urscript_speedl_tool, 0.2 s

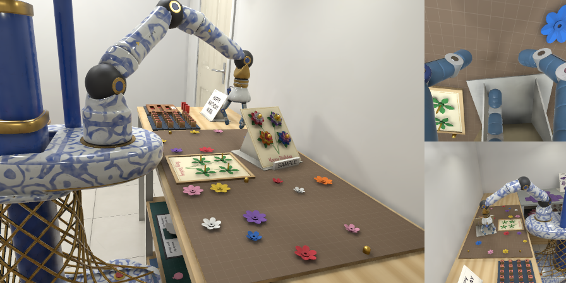R 123 303 1163, -1 100 -2, 100 1 -9, 60, tips 0 -38 147, 33 19 147, -32 19 147. Base. Camera 402, 2 32 95, 100 -7 0

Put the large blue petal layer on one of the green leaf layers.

speedl(in_tool([0.158, 0.133, 0.049, 0.00, 0.01, -0.15]), a=5)
rq_move(147)
set_thumb([0.000, 0.000, 0.000])
set_index([0.000, 0.000, 0.000])
set_middle([0.000, 0.000, 0.000])
set_base([0.000, 0.000, 0.00])
